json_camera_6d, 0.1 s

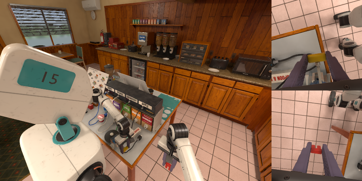R 164 382 576, -1 86 52, -77 -33 54, 29. L -76 422 818, -1 86 52, -70 36 -62, 49. Base. Camera 900, 1 -86 -52
{"right": {"position": [0.164, 0.382, 0.576], "rotation": [-0.638, 0.393, -0.662, -0.770, -0.333, 0.544], "gripper": 0.029}, "left": {"position": [-0.076, 0.422, 0.818], "rotation": [0.717, 0.369, -0.591, -0.697, 0.362, -0.619], "gripper": 0.049}, "base": [0.000, 0.000, 0.000]}

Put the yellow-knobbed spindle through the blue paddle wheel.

{"right": {"position": [0.164, 0.381, 0.576], "rotation": [-0.638, 0.393, -0.662, -0.770, -0.335, 0.543], "gripper": 0.000}, "left": {"position": [-0.063, 0.457, 0.826], "rotation": [0.674, 0.384, -0.631, -0.739, 0.343, -0.580], "gripper": 0.039}, "base": [0.000, 0.000, 0.000]}
